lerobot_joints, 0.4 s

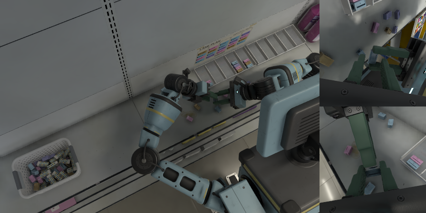R joints 104 24 -71 123 -120 67 -141, 436 73 1074, 37 67 -65, 87 -49 0, 28. L joints 113 43 -78 97 -45 79 24, 448 95 1084, -36 -67 -65, -32 -57 76, 31. Torso joints 428. Base. Camera 177 485 2136, 30 -16 -94, -44 -90 1
{"right_j1.pos": 104.2, "right_j2.pos": 23.7, "right_j3.pos": -71.0, "right_j4.pos": 123.2, "right_j5.pos": -119.7, "right_j6.pos": 67.4, "right_j7.pos": -141.1, "right_grip.pos": 25, "left_j1.pos": 112.6, "left_j2.pos": 43.4, "left_j3.pos": -78.0, "left_j4.pos": 97.0, "left_j5.pos": -45.3, "left_j6.pos": 78.6, "left_j7.pos": 24.4, "left_grip.pos": 28, "t1.pos": 428.5, "forward.pos": 0.0, "left.pos": 0.0, "turn_left.pos": 0.0}

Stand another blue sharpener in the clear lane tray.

{"right_j1.pos": 106.6, "right_j2.pos": 20.9, "right_j3.pos": -70.7, "right_j4.pos": 116.7, "right_j5.pos": -113.9, "right_j6.pos": 73.4, "right_j7.pos": -135.9, "right_grip.pos": 21, "left_j1.pos": 119.4, "left_j2.pos": 46.6, "left_j3.pos": -81.0, "left_j4.pos": 97.7, "left_j5.pos": -48.9, "left_j6.pos": 84.4, "left_j7.pos": 37.2, "left_grip.pos": 28, "t1.pos": 428.5, "forward.pos": 0.0, "left.pos": 0.2, "turn_left.pos": 0.0}
